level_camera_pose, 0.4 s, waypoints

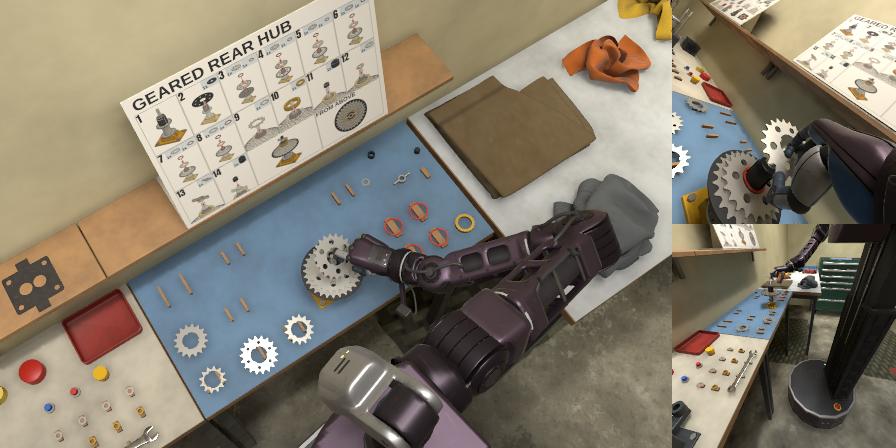R 11 1303 485, -46 86 21, -79 -50 35, 11, tips 14 22 91, 14 55 92, 5 38 52, -8 36 47, -18 35 42. Base. Camera 2256, -1 92 40, 100 1 0
R503826371454586521421450535011t500500500i500500500m500500500r500500500l500500500 B500500500

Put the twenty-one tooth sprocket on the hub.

R503828371452585521422448535000t501511496i502488494r500499500
